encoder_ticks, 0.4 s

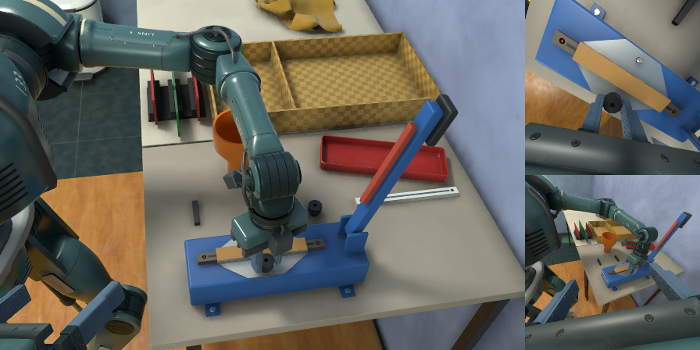R joints 18 60 31 126 -48 88 -46, 301 -243 359, 20 90 -39, 93 -5 38, 110. L joints 86 13 -87 80 -94 91 -165, 489 8 96, 0 0 -100, 80 60 0, 27. Torso joints 430. Base. Camera 517 -490 847, -6 67 -74, 99 13 4
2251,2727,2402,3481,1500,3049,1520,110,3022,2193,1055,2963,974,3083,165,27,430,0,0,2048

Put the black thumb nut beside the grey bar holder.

2251,2726,2403,3481,1500,3049,1519,110,3015,2194,1067,2964,965,3092,697,17,430,0,0,2048
